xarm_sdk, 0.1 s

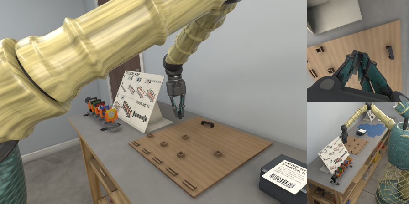R 759 -279 969, 4 -6 -100, 52 -85 7, 13. Base. Camera -7 -617 1284, 81 50 -30, 50 -86 -8
arm.set_servo_cartesian([758.6, -278.9, 969.0, 176.0, 0.0, 31.6])
arm.set_gripper_position(101)
base.move(0.0, 0.0, 0.0)

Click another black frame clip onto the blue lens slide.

arm.set_servo_cartesian([710.4, -254.3, 974.7, 176.9, 0.7, 25.6])
arm.set_gripper_position(0)
